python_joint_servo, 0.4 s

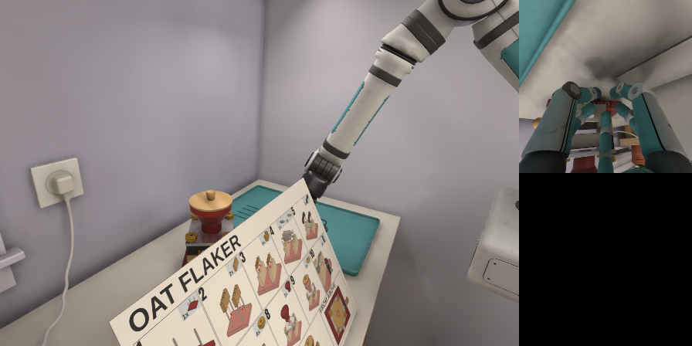R joints -19 36 119 84 24 -156, 531 270 823, 20 49 -85, -16 87 47, 33, tips 0 -25 146, 24 -8 147, 15 20 147, -14 20 147, -24 -8 146. Torso joints 661. Base. Camera 166 722 1259, 62 -70 -36, -73 -68 4
arm.servo_j([-0.333, 0.635, 2.074, 1.470, 0.414, -2.726])
arm.gripper.move(0.033)
arm.move_thumb(0.000, -0.025, 0.146)
arm.move_index(0.024, -0.008, 0.147)
arm.move_middle(0.015, 0.020, 0.147)
arm.move_ring(-0.014, 0.020, 0.147)
arm.move_little(-0.024, -0.008, 0.146)
torso.move(0.661)
base.move(0.000, 0.000, 0.000)

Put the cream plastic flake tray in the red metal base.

arm.servo_j([-0.362, 0.670, 1.995, 1.392, 0.407, -2.613])
arm.move_thumb(0.000, -0.025, 0.147)
arm.move_ring(-0.015, 0.021, 0.147)
